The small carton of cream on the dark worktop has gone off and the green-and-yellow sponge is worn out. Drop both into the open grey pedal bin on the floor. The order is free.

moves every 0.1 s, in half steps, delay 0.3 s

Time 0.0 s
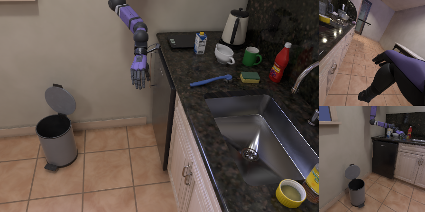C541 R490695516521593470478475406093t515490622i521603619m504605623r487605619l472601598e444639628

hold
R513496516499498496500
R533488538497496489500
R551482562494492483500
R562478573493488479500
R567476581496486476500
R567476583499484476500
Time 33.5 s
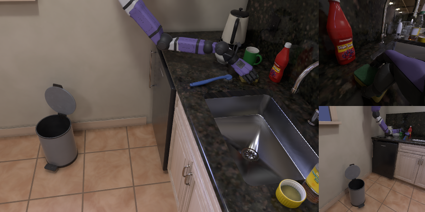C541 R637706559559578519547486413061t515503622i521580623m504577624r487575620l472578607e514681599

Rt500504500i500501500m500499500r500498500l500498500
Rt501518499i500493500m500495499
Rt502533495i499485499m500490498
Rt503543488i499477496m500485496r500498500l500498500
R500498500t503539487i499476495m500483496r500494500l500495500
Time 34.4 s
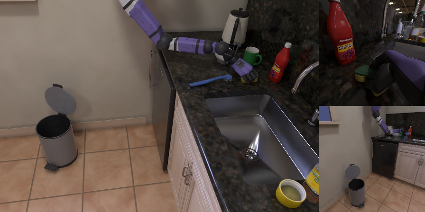C541 R637705559559578519547486413024t516530619i520569622m504569622r487572620l472572607e514681599

R435428443504518493500t500504500i500495500r501492499l501495500
R422440442506522492500t499506499m501492498r501493499l500495500
R409456443506522492500t499506499i500496499r501494499
R402466448506522492500t499507499m501494499
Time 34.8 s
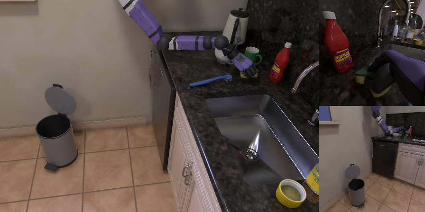C541 R631692553563576516541486410028t516523621i521566623m503565624r487564621l472563608e511683598

R397478448506522492500t499507499i500497500
R401486455506520492500t499508499i500498500l501499500
R436494470t500508499
R476498490m500495498
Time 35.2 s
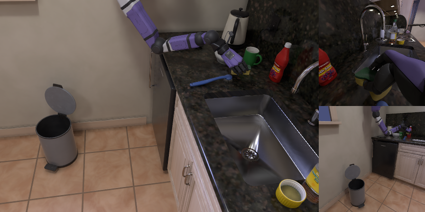C541 R613683542570571509525488404034t516516622i521566623m504564624r487562621l471560608e502690597

Rt500509499r500495499
hold
Rt499509499
hold
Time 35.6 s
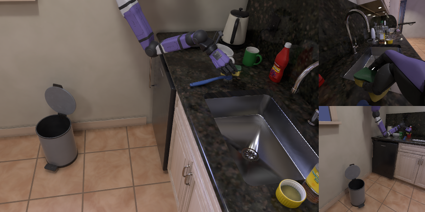C541 R602681537572569506518489402036t516514623i521567623m504564624r487561621l472560608e498692597

R476500490501506499500
R432500475504514496500
R398502466504518493500
R388506465504520493500
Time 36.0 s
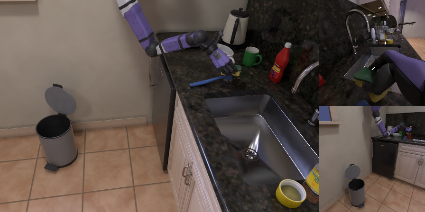C541 R602681537572569505518489402037t516513623i521567623m504564624r487561621l472559608e497693598

R388508468504522493500
R388512470504522493500
R385518473506522494500
R385520476506524494500
